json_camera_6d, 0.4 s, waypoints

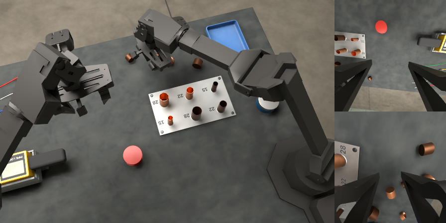R -45 -148 920, 0 35 94, -53 -79 30, 39. L -179 -17 671, 3 33 94, -95 30 -8, 66. Camera 859, 0 -36 -93
{"right": {"position": [-0.045, -0.148, 0.920], "rotation": [-0.845, 0.499, -0.189, -0.534, -0.792, 0.295], "gripper": 0.039}, "left": {"position": [-0.179, -0.017, 0.671], "rotation": [0.311, 0.893, -0.327, -0.950, 0.303, -0.075], "gripper": 0.066}}

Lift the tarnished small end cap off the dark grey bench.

{"right": {"position": [-0.043, -0.151, 0.921], "rotation": [-0.823, 0.531, -0.203, -0.568, -0.771, 0.287], "gripper": 0.039}, "left": {"position": [-0.179, -0.016, 0.672], "rotation": [0.311, 0.891, -0.329, -0.950, 0.301, -0.083], "gripper": 0.066}}
